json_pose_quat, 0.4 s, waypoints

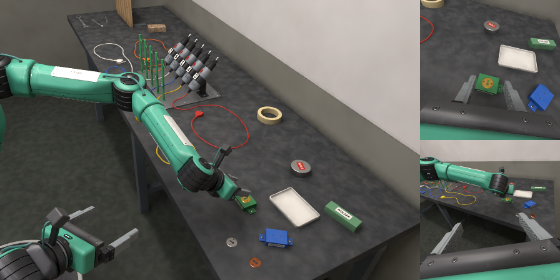R 618 -130 257, 30 89 -33, 95 -30 7, 110. L 851 215 95, 53 58 -62, 73 -68 0, 54. Camera 895 -545 851, -15 78 -61, 97 23 5
{"right": {"position": [0.618, -0.130, 0.257], "rotation": [0.320, -0.645, -0.499, -0.482], "gripper": 0.110}, "left": {"position": [0.851, 0.215, 0.095], "rotation": [0.175, -0.826, -0.359, -0.397], "gripper": 0.054}}

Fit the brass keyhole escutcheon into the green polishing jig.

{"right": {"rotation": [0.319, -0.645, -0.499, -0.482]}, "left": {"position": [0.823, 0.186, 0.130], "rotation": [0.176, -0.826, -0.358, -0.397]}}
